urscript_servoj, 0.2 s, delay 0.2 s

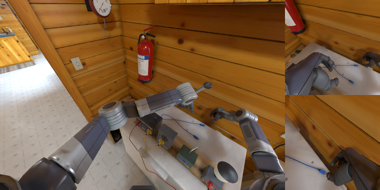R joints 70 53 -62 55 63 -53 -7, 551 -519 131, 6 23 -97, 95 -31 -2, 11, tips 15 29 124, 15 65 125, 6 44 74, -10 40 66, -22 39 59. L joints -23 77 -68 58 45 -72 94, 496 -286 313, -15 -51 -85, -97 -7 22, 26, tips 15 -26 125, 24 -67 125, 6 -68 126, -10 -40 66, -22 -39 60. Torso joints 748. Base. Head 0 42. Camera 118 -3 766, 74 0 -67, 0 -100 0
servoj([1.2246, 0.9239, -1.0834, 0.9632, 1.0932, -0.9305, -0.1225]) # right
rq_move(227) # right
set_thumb([0.015, 0.029, 0.124]) # right
set_index([0.015, 0.065, 0.125]) # right
set_middle([0.006, 0.044, 0.074]) # right
set_ring([-0.010, 0.040, 0.066]) # right
set_little([-0.022, 0.039, 0.059]) # right
servoj([-0.3954, 1.3416, -1.1805, 1.0066, 0.7776, -1.2590, 1.6425]) # left
rq_move(185) # left
set_thumb([0.015, -0.026, 0.125]) # left
set_index([0.024, -0.067, 0.125]) # left
set_middle([0.006, -0.068, 0.126]) # left
set_ring([-0.010, -0.040, 0.066]) # left
set_little([-0.022, -0.039, 0.060]) # left
set_torso([0.748])
set_base([0.000, 0.000, 0.0000])
set_head([-0.0015, 0.7325])

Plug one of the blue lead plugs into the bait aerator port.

servoj([1.1017, 0.8882, -1.0290, 0.7004, 1.1318, -0.7660, -0.2588]) # right
rq_move(226) # right
set_index([0.014, 0.065, 0.125]) # right
set_little([-0.021, 0.039, 0.059]) # right
servoj([-0.3971, 1.3423, -1.1870, 1.0091, 0.7728, -1.2465, 1.6118]) # left
rq_move(184) # left
set_index([0.024, -0.067, 0.126]) # left
set_ring([-0.010, -0.040, 0.065]) # left
set_little([-0.021, -0.039, 0.060]) # left
set_base([0.000, 0.000, 0.0002])
set_head([0.0000, 0.7321])
